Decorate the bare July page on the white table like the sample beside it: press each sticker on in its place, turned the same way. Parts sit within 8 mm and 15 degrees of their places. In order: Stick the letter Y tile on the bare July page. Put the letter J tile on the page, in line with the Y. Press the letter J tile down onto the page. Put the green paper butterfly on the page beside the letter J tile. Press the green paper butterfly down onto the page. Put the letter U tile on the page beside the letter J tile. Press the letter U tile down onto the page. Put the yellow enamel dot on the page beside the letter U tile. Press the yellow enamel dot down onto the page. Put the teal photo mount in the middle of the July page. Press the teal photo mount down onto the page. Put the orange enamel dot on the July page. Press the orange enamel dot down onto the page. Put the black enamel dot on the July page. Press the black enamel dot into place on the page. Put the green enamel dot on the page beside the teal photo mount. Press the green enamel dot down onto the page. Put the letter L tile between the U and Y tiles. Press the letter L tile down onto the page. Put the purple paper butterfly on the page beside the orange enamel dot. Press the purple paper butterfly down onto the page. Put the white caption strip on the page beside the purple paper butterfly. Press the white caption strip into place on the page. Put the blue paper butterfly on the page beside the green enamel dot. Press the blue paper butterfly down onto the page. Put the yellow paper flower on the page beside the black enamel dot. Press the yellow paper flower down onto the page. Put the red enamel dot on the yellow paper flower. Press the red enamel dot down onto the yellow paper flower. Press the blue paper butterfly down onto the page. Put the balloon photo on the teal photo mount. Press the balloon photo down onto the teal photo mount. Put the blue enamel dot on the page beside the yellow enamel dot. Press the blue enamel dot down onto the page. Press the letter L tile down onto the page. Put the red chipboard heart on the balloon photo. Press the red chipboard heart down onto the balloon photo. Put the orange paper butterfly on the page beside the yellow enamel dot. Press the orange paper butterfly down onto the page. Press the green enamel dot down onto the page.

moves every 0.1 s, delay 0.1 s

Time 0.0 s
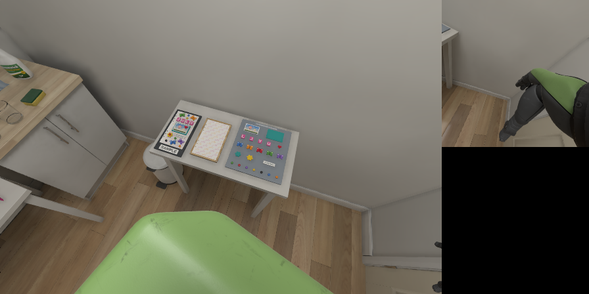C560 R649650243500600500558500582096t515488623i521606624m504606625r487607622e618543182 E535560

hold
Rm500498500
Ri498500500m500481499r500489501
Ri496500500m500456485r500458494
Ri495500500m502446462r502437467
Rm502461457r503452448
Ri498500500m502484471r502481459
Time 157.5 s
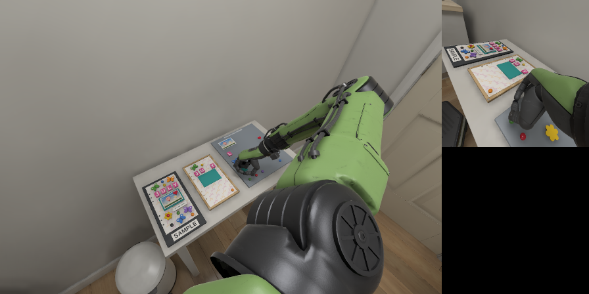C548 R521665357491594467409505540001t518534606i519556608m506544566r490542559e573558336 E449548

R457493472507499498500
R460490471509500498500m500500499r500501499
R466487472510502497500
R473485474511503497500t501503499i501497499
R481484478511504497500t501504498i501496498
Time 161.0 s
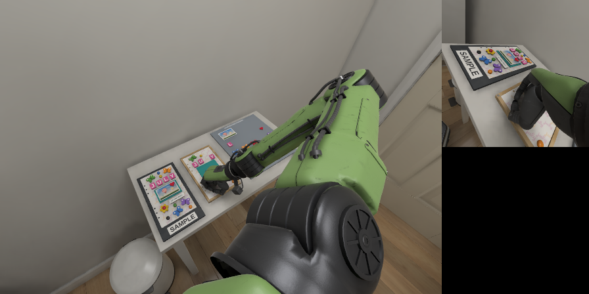C548 R495656335495599490410500544002t518534606i519557608m506544565r490543559e572557337 E449548

Rt500498500i499505500m500499505r500498503
Rm500500506r500498506
Rt500501500m500500506r500498506
Rm500500504r500499504
R500498499502501498500
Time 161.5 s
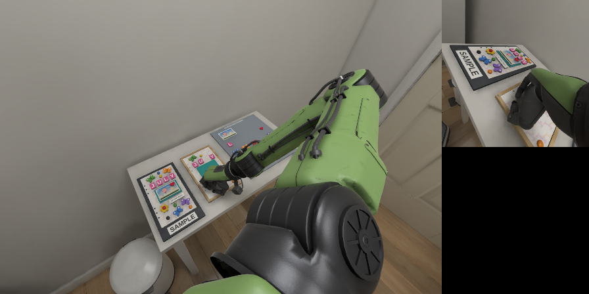C548 R495656335495599490410500544006t518531606i518562608m507543572r490540564e572557337 E449548

R500496499503503497500t499496500i499504499m500500502
R501496498503506497500r500500501
R503498497501509498500
R505499495500511499500t500499500
R506499495500512500500
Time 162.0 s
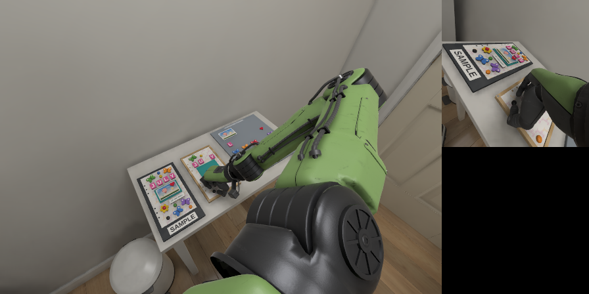C548 R496654334498600494415502553012t517528606i517566607m507543574r490540566e572557337 E449548

R507499494500513500500
R507499494499514500500
R505500496
R502502499500502500500
hold
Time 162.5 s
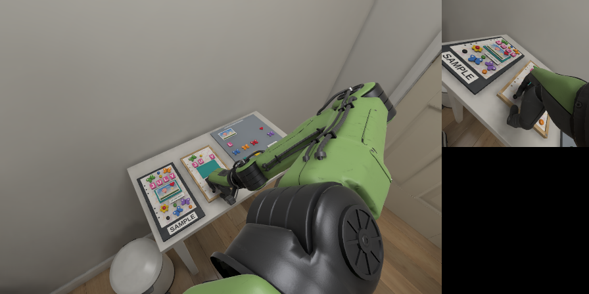C548 R499654332497600493427502569012t517528606i517566607m507543574r490540566e578562332 E449548

hold
hold
R499501499
R500502499500499501500
R500503499500499502500
R501504499500499503500
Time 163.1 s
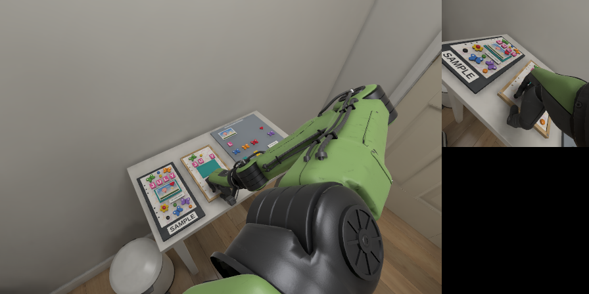C548 R499655331496600494427502568012t517528606i517566607m507543574r490540566e579563331 E449548

hold
Ri500500501
hold
hold
hold
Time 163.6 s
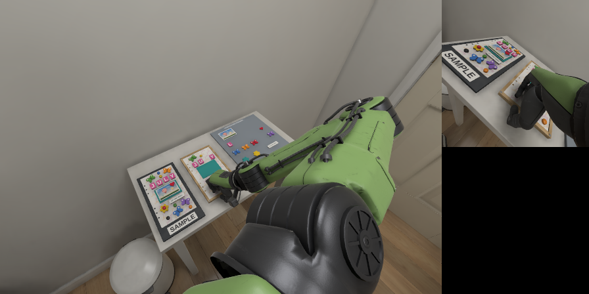C548 R499656331494600494426500568012t517528606i518566607m507543574r490540566e582567328 E449548

Ri499501502
R500501500
R500500500500500499500
R500498500500501498500
R500497500i499501502
R500498500i500501501
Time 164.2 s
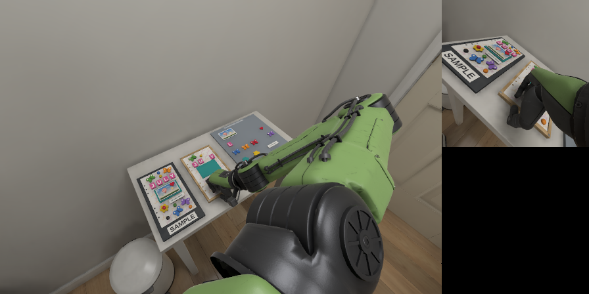C548 R499655331495600494427501568012t517528606i517566609m507543574r490540566e580565329 E449548

R501500500i500500499
R501503500500499501500
R500503500
hold
R500500500
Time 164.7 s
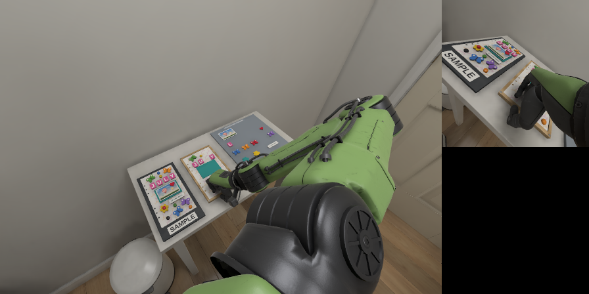C548 R499656332494600494426500568012t517528606i517566607m507543574r490540566e581566328 E449548

R500498500500501499500
R500497499500501498500
hold
R500501500500500500500
R500503500500499501500
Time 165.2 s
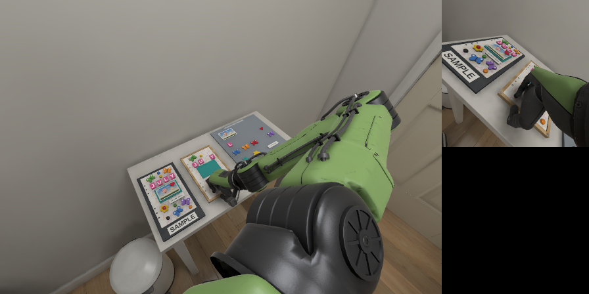C548 R499655331496600494427501568012t517528606i517566608m507543574r490540566e580565330 E449548

R500503500500499502500
hold
R500500500500500500500
R500498500500500498500
R500497500
